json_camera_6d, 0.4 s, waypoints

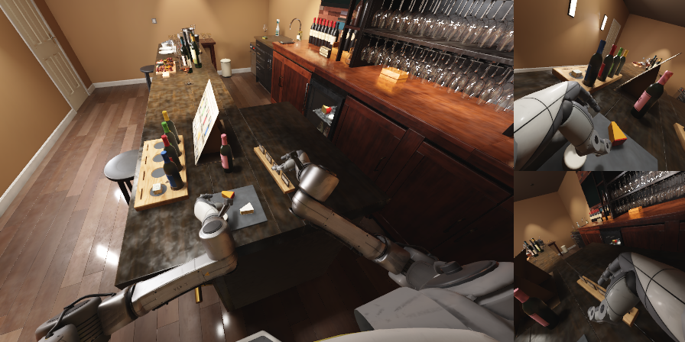R 84 -31 698, -65 7 76, 60 -55 57, 30, tips 13 19 134, 16 83 135, 7 47 80, -11 43 71. L -140 105 703, 29 -12 95, 94 24 -25, 39, tips 12 -13 134, 16 -89 135, 7 -47 80, -11 -43 71. Base. Head -18 44. Camera 633, 0 -72 -69
{"right": {"position": [0.084, -0.031, 0.698], "rotation": [-0.459, -0.829, -0.319, 0.604, -0.555, 0.573], "gripper": 0.030, "thumb": [0.013, 0.019, 0.134], "index": [0.016, 0.083, 0.135], "middle": [0.007, 0.047, 0.080], "ring": [-0.011, 0.043, 0.071]}, "left": {"position": [-0.140, 0.105, 0.703], "rotation": [0.201, -0.963, -0.179, 0.937, 0.242, -0.251], "gripper": 0.039, "thumb": [0.012, -0.013, 0.134], "index": [0.016, -0.089, 0.135], "middle": [0.007, -0.047, 0.080], "ring": [-0.011, -0.043, 0.071]}, "base": [0.000, 0.000, 0.000], "head": [-0.320, 0.763]}

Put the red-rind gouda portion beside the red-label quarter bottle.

{"right": {"position": [0.084, -0.031, 0.698], "rotation": [-0.459, -0.829, -0.320, 0.604, -0.555, 0.572], "gripper": 0.030, "thumb": [0.013, 0.018, 0.134], "index": [0.016, 0.083, 0.135], "middle": [0.007, 0.047, 0.080], "ring": [-0.011, 0.043, 0.071]}, "left": {"position": [-0.123, 0.098, 0.769], "rotation": [0.199, -0.963, -0.181, 0.940, 0.240, -0.243], "gripper": 0.039, "thumb": [0.013, -0.013, 0.134], "index": [0.016, -0.089, 0.135], "middle": [0.007, -0.047, 0.080], "ring": [-0.011, -0.043, 0.072]}, "base": [0.000, 0.000, 0.000], "head": [-0.319, 0.763]}
